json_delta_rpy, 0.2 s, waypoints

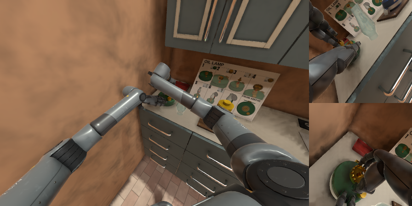R 705 -298 92, 1 -1 -100, 56 -83 1, 56, tips 16 10 124, 27 83 125, 6 83 125, -14 43 56. L 620 -168 23, 5 -13 -99, -27 95 -14, 30, tips 58 -103 74, 34 -145 95, 6 -154 100, -22 -145 96. Base. Head -17 41. Camera 128 -23 530, 72 -22 -66, -30 -96 0

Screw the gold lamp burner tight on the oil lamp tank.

{"right": {"position": {"x": 0.9, "y": -2.2, "z": -2.6}, "rotation": {"roll": 0.1, "pitch": 0.2, "yaw": 26.4}, "grip": 0.71, "thumb": {"thumb_x": 0.4, "thumb_y": -5.9, "thumb_z": 0.0}, "index": {"index_x": 0.5, "index_y": 6.2, "index_z": 0.0}, "middle": {"middle_x": 0.0, "middle_y": 5.3, "middle_z": 0.0}, "ring": {"ring_x": 0.0, "ring_y": -1.6, "ring_z": 6.6}}, "left": {"position": {"x": -1.7, "y": 4.4, "z": -16.7}, "rotation": {"roll": 4.6, "pitch": 2.2, "yaw": 0.0}, "grip": 0.15, "thumb": {"thumb_x": 0.1, "thumb_y": -0.4, "thumb_z": 0.2}, "index": {"index_x": -0.2, "index_y": 0.5, "index_z": 0.9}, "middle": {"middle_x": 0.0, "middle_y": 27.5, "middle_z": 21.7}, "ring": {"ring_x": 0.0, "ring_y": 0.6, "ring_z": 0.0}}}
